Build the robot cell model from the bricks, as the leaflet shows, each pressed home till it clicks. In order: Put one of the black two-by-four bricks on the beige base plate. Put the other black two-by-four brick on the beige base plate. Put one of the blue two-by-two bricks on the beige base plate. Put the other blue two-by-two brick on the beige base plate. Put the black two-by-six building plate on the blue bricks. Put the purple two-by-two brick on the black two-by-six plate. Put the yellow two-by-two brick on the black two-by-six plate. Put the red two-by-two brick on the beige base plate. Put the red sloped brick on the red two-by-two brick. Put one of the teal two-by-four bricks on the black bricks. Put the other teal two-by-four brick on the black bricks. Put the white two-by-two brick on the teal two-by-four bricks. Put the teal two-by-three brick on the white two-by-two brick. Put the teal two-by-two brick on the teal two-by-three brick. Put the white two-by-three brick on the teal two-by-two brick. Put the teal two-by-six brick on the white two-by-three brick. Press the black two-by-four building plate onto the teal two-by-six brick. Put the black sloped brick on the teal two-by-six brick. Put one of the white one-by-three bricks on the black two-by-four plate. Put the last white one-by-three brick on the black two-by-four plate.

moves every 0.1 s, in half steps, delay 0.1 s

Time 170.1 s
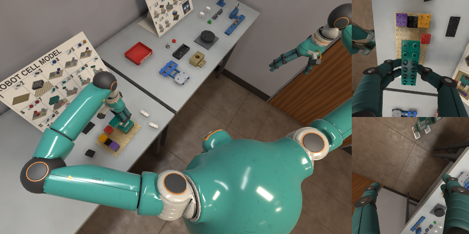C563 R638633376500600500400500508126t500425646i512574647m488574647e691606335 L461683336504600499415504553025t500519644i512477646m488477646e435625266

L502492500
L500498498
L500504500
L500506500
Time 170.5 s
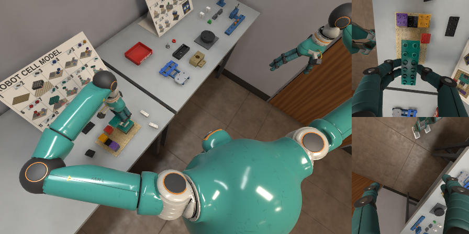C563 R638632376500600501400500508126t500425646i512574647m488574647e691606335 L461682336504600499415503553025t500519644i512477646m488477646e435624266

L500504502
L498502502
L496502501
L498502498
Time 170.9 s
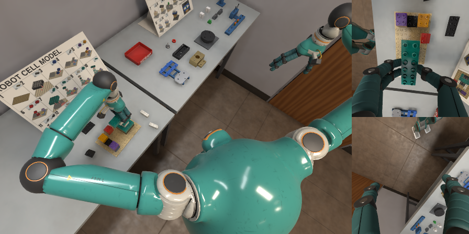C563 R638632376500600501400500508126t500425646i512574647m488574647e691606335 L461682336504600499415503553025t500519644i512477646m488477646e435624266

L501502494
L505502497
L506500501
L503500507
